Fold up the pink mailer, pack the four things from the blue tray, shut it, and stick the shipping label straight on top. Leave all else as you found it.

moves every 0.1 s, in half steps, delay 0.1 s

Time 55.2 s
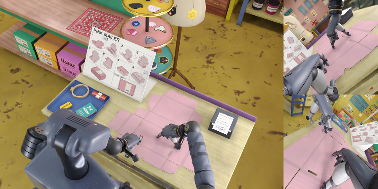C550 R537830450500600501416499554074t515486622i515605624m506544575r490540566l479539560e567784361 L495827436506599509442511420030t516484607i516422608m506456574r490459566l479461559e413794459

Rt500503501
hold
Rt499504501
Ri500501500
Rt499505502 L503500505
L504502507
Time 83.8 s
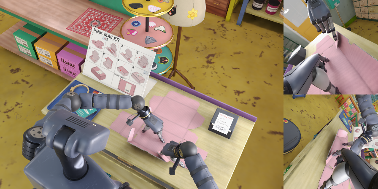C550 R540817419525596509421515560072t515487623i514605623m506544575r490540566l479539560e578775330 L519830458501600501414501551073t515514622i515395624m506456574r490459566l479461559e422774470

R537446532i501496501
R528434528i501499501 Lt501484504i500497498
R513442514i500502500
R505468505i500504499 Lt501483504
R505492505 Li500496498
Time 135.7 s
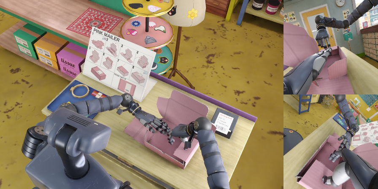C550 R548812437510599493416512552055t517512625i524582626m506583625r490540566l478539560e577771353 L515826457524578442417547530029t557397575i527359600m504347602r482355597l460378586e414788463

L503526488505500497500t498499500
L504528484505500497500l499500500
Rt498501500 L506530483504500499500l499500500
L504530483
L503530488497500503500
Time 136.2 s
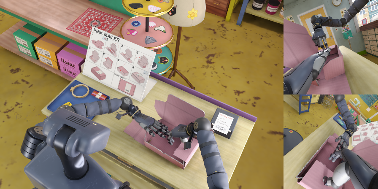C550 R548812436510599494416512552056t516511624i524582626m506583625r490540566l478539560e576771353 L516829454529581449420549533028t555396575i527359600m504347602r482355597l461376584e413790462

L500526494t501500500l499502501e505504497
L497526495
Lt499500500l499501500
Lt497499500l500502501
Rt498501501 Ll500503503
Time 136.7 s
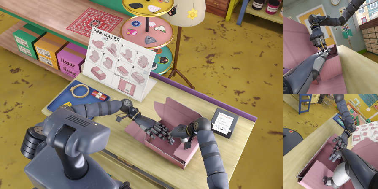C550 R548812436510599494416512552056t515511624i524582626m506583625r490540566l478539560e576771353 L516830452530582451420550534029t556396575i527359600m504347602r482355597l460377584e412790462

R506508501t499503501i500498500m500499500 Lt497499500
R513486489504506507500t500510501i500490500m500490501 Lt502501499l500501502
R526454469509512515500t500506500i500497500m500498500l501500499 Lt504501499l500501502
R529432451509512515500t502518497i499491499m500492498r500500498l501501498 Ll500501501
R525430442506510510500t503531491i498484497m500485496r500500497l501500497 Lt501500500l500502502
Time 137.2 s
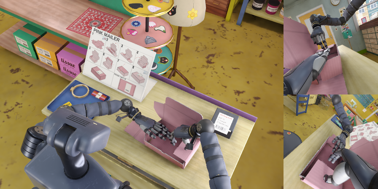C550 R550808433505600496418507556043t515518625i524576626m506577626r490540566l478539560e578770347 L516830453530582451420550534028t554396574i527359600m504347602r482355597l460378585e412790462

R510448436503506505500t500502500i500496500m500496500r500500501l500500501 Lt501501500l500502502
R491470430t499494502i501501501 Ll499501501
R468500430t498484504m500504502l500500502e504484427 Lt501501501
R451528440e499490438 Ll499500501
R450554461 Lt499500501
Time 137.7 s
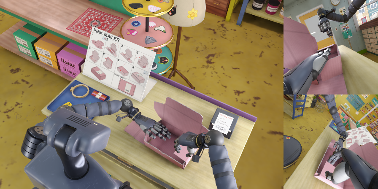C550 R549796415501600500420501561031t515526624i524571626m506572625r490540566l479539560e581764327 L516830452529582451420549534029t556396574i527358600m504347602r482355597l460379586e412790462

R460574480 Lt500500501
R476586496 Ll500500501
R489590510
R503568519 Lt499499500
R516532529 Lt500500499l500502503
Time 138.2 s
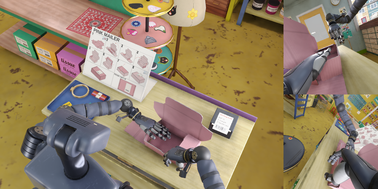C550 R540816409501600499420501560034t515523624i524571626m506571625r490540566l479539560e579770321 L516830452529582451420549534029t557397575i527358600m504347602r482355597l460376585e412790462

R519508530 Lt499499499l500503504
R517502525 Lt496498500
R514502518 L496528499495500503500t494498500
R511500515 L498530501500502500500t498499500l499499498
R507500512 L499534504504502499500t501501500l499498497
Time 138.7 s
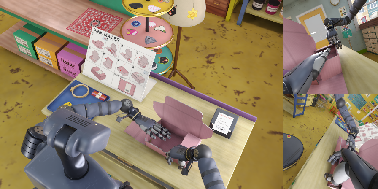C550 R544820414501600499420501560033t515523624i524571626m506571625r490540566l479539560e578773326 L517830453530582452421550535028t554395574i527358599m504347602r482355597l461379588e412790462

Rr499500500 L501538504507500498500t503501500
L501538502505500497500t503501500l499498497
L500540498502500499500l499498496
L502538492500500500500t503502501l499498496
R503504503 Lt503502501l499498495
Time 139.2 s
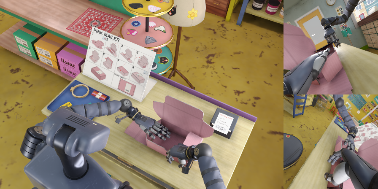C550 R544819416501600500420501560034t515522624i524571626m506571625r490540566l479539560e578773327 L517832455535584459424551539028t555395574i527358599m504347602r482355597l460379587e412791461

L500536492
Ll500502499
Ll500500498
Lt501501501
Ll500499499
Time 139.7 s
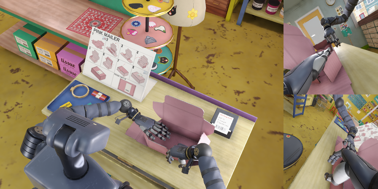C550 R544820416501600499420501560034t515522624i524571626m506571625r490540566l479539560e578773327 L517833455536584459424552539029t557396574i527358599m504347602r482355597l460377583e412792461

Lt500501501
hold
R507498489501496502500 Ll499500501
R514490458506484510500 Lt500501501l499500502
R530484435510480517500 Ll499501502
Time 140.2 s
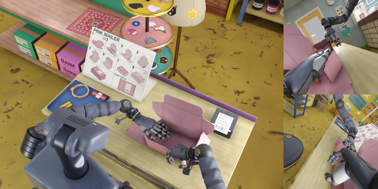C550 R544819414500600500419500558034t515522624i524571626m506571625r490540566l479539560e579773326 L517833455536584459424552539029t556396574i527358599m504347602r482355597l460376582e412792461

R554486431513488522500
R577488439514496526500 Lt500500501l500501502
R591492448516500529500 Ll500501502
R595494458518500529500 Lt499500501
R595496468517500531500e498498491 Lt500500501l500502503
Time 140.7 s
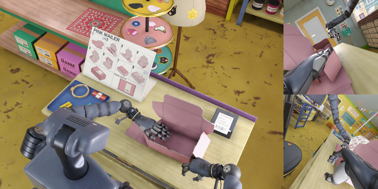C550 R563814396475596516418470549034t515522624i524571626m506571625r490540566l479539560e577764305 L517833455536584459424552540029t555396574i527358599m504347602r482355597l460377584e412792461

R592496486517500531500 Li500498497
R586498517516498529500 Lt501501501l500502503
R576502550515496524500
R563504578511496521500
R547504586508496518500 Lt500499499l500501501
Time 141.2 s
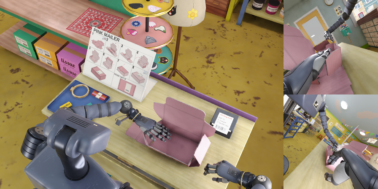C550 R583813399453584529428445542034t515522624i524571626m506571625r490540566l479539560e577772316 L518833454536585461425551541029t556397575i527359600m504347602r482355597l460377586e412792461

R531504574505496512500
R523504555504498507500
R521504547502498507500
R520504544502498507500 Lt501500500
R512502534
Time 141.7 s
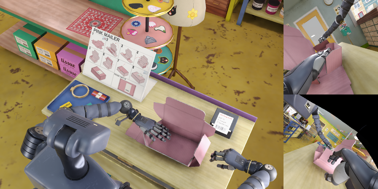C550 R590813415443576532434435537034t515522624i524571626m506571625r490540566l479539560e576776347 L518833454537585462425551541028t556396574i527359600m504347602r482355597l460377585e411792461

R506502516500500502500
R503504503
Lt498499500
hold
Rt500503500i500497500m500498500
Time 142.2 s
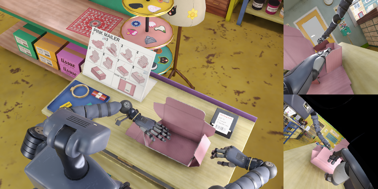C550 R591813418442575532435434537034t515522624i524571626m506571625r490540566l479539560e575773357 L518833454537585462425551542028t556396574i527359600m504347602r482355597l460377585e411792461

R496494509500502494500t500505500i500494500m500496500 Lt500501500l499501501
R486482513499502485500t500505500i500494500m500496500 Lt501501500
R479474511498504483500t500505500m500496500e518502420 Lt500501500
R471468516499506481500t500502500m500499500e517490424
R467462518499506477500t501508498i499495499m500496499r500501498l500500498e513486431
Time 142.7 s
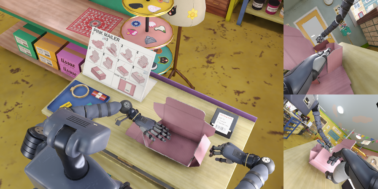C550 R588808419451581533429441539022t515528624i524565626m506566625r490540566l479539560e577774345 L518833454537585462425551542029t555397574i527359600m504347602r482355597l460377585e411792461

R464460520499506473500t500501500i500499500m500499500r501500500l501500500 Lt499499500l500501501
R464464522499506473500t501505499i500497499m500497499r500500499l500500499
R461470523500506475500t500497501i500502500m500500501r500500501l500500501
R461476525500506475500i500502500 Lt501500500
R460486529498504475500
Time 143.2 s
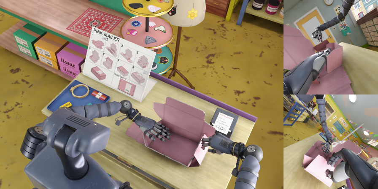C550 R578799424475591534419461543017t515532624i524562625m506564625r490540565l478539559e580770331 L518833455537585462425551541028t554396574i527359600m504347602r482355597l460377585e411792461

R459494531498504475500
R459498533500506473500
R457502533500506473500
R457504533498506475500e505486512
R459506533498506475500
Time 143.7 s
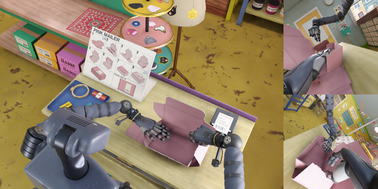C550 R565797433503594533414485548020t515530624i524564625m506564625r490540566l478539560e581766331 L518833455537585462425551541028t556396574i527359600m504347602r482355597l460377585e411792461

R463512532500506475500
R468522531499504477500
R477542525499502485500
R493562521 Ll500501502
R520566511
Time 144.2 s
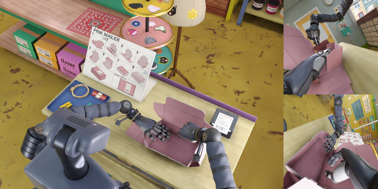C550 R558803439519592533414500551020t515530624i524564625m506564625r490540566l478539560e581766336 L518833455537585462425551541028t556396574i527359600m504347602r482355597l460377585e411792461

R545554501500500500500
R564532491 Ll500501501
R571514487 Ll500501501
R552520490 Ll500501501
R523534499
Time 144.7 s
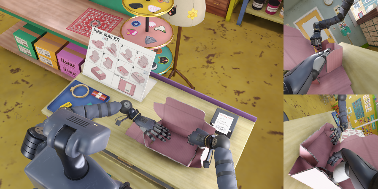C550 R573814437519592533414499551020t515530624i524564625m506564625r490540566l478539560e580770333 L518833454537585462425551542028t556396574i527359600m504347602r482355597l460378587e411792461

R505542505
R501540504
R501526502e498504500 Ll500499499
R503512503e502496500 Ll500499498
hold
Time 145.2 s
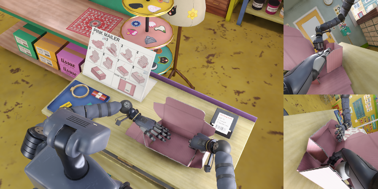C550 R573821437519592533414500551020t515530624i524564625m506564625r490540566l478539560e579773333 L518833454536585462425551542028t556396574i527359600m504347602r482355597l461378586e412792461

Ll499500498
Rt500503500i500498500m500497500
R500502506t500505500i500496500m500495500
Rt500505500i500495500m500495500 Ll499499497
Rt500505500i500495500m500494500 Ll499498496
Rt500504500i500495500m500494500 Ll498498495
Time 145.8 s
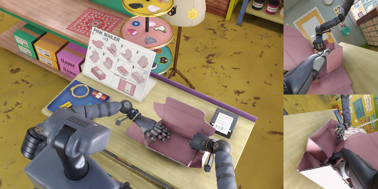C550 R573821437519592533414500551012t515533624i524561625m506560626r490540566l478539560e579772334 L518833454536585462425551542028t556396574i527359600m504347602r482355597l461378587e411792461

Rt500504500i500495500m500499500 Ll498497494
R503504505t500504500i500495500m500500499 L494528499l498497494
Rt499504500i500499500 L494518499l499497494
R503506503t499505500 L496504499l499497494
R503508503t500505498i499495498m500496498 L500488502l499498494
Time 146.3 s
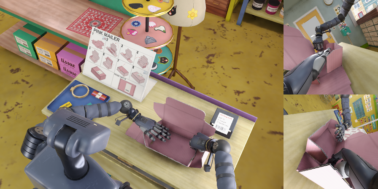C550 R573821437519592533414499551003t515539625i524556626m506558626r490540566l478539560e579772334 L518833454536585461424551542028t556396574i527359600m504347602r482355597l459375582e411792461

R501508502t501511495i498491497m500493497r500500498l501500498 L501468504l499498494e497480512
R500508500t503518491i497488495m499490495r500500497 L489442510504496509500l500499496
R499510498t503519491i498489496m499491496l501501497 L476428513518494519500l501501502
Ri498490496r500500497 L479448509517496516500l502504507
Rr500500497l501500497 Ll501503506
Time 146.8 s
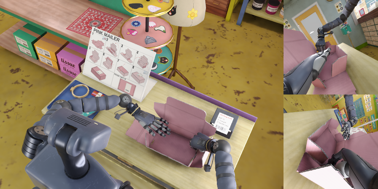C550 R573822438519592533414499552000t514542623i523554625m506555624r490540563l479539558e579772334 L515822456529589465419542541028t556396574i527359600m504347602r482355597l459373577e407783467

Rm500493497l500500498 L500500500
Rr500500497l500500498 Ll500502503
Rl500500498 L500500500500500500500
R486508505 L487492501503500503500
R471508509r500501498l500501498 L474480504508498508500
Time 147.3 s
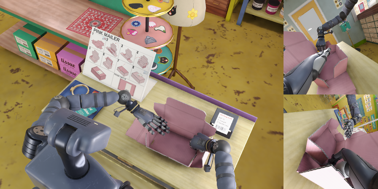C550 R573822438519592533414499552000t514542623i524554625m506555624r490540559l479540554e579772334 L514819457527591468418539542028t556396574i527359600m504347602r482355597l460377584e406780468

R460508513498500500500 L466474506510498511500
R457508516498502500500 L464474505510498509500
R459508517t504519492r500501499l500501499 L464476505510498509500
R459508515 L464474505510498511500
R459508515500502500500 L464474503510500511500
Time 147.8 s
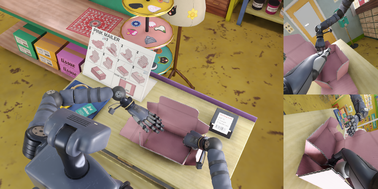C550 R564822441520592533415500553000t514541623i524553625m506555624r490541557l478541552e578774337 L505813458520595477414528543028t556396574i527359600m504347602r482355597l460377585e398772471

R459508515r500501499 L464476503510500511500
R459508515 L464474503510498509500e474466506
R459508517498502501500 L464474505510498509500e472462505
R457510516 L466476506510498511500e477470502
R459510515 L466476506508498510500e477474501
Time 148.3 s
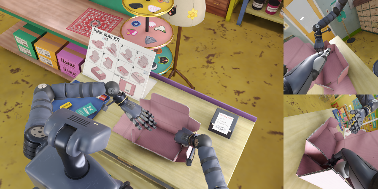C550 R554822445521592533416500554000t514541623i524553625m506555624r490542556l478542551e577775341 L494806460511598487412516544028t556396574i527359600m504347602r482355597l460377585e390763472

R471512509500500500500 L464474503508500510500
R487516503 L464474503510500511500
R496520499 L466476504510498511500
R498522500498500501500 L468478506510498509500
R498524500 L478486505507500506500
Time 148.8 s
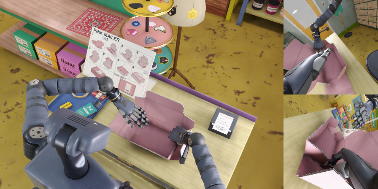C550 R549822447521592533416499555000t514541623i524553625m506555624r490542556l478542551e576776343 L484799461502600496410504544028t556396574i527359600m504347602r482355597l460377585e384756472

L493494504
L501500504500500502500
hold
L501502502i500501500
Lt507505503i499504504m500504504r500501501
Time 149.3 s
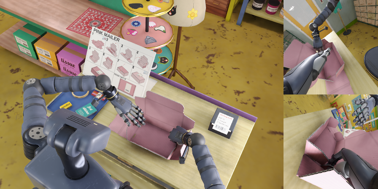C550 R549823447521592534416499555000t514541623i523552625m506554624r490542556l478542551e576777343 L481797461499600499410500544028t556396574i527359600m504347602r482355597l460377585e382755472

Lt521527517i494513511m499532520r500516513l501504505
Lt517557535i491523516m500583515r503562522l504532519
Lt489582545i491527516m502601476r506596494l514571508
Lt443591534i494520510m503573452r507584460l517576476
Lt447560518r501543448l511551458
